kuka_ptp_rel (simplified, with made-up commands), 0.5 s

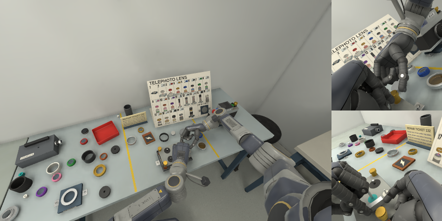R joints 36 55 -74 35 116 -91 -47, 470 -161 75, -67 46 -59, 57 83 0, 19, tips 15 23 124, 15 70 126, 6 43 74, -10 40 66, -22 39 59. L joints -15 10 -51 85 -55 -50 76, 437 -146 79, 51 -23 -83, -81 21 -55, 0, tips 21 -44 80, 17 -47 124, 7 -44 75, -10 -40 66, -22 -39 60. Torso joints 688. Base. Camera 114 -11 702, 70 -8 -71, -11 -99 0

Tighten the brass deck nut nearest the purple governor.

R: PTP_REL {A1 0.49, A2 0.04, A3 -2.41, A4 0.41, A5 1.81, A6 1.02, A7 -0.47}
R: GRIP(18.7)
L: PTP_REL {A1 0.11, A2 -0.20, A3 0.01, A4 -1.24, A5 -1.07, A6 0.87, A7 1.42}
